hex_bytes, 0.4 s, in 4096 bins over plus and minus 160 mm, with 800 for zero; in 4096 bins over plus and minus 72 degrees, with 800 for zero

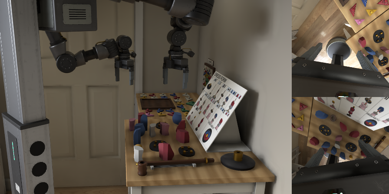R 135 312 1374, 0 100 0, 66 0 -75, 110. L -114 355 1625, 0 100 0, 66 0 -75, 110. Base. Camera 556, 0 26 96, 100 -1 0

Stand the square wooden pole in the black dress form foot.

800800800800800800000800800800800800800000A987D2718
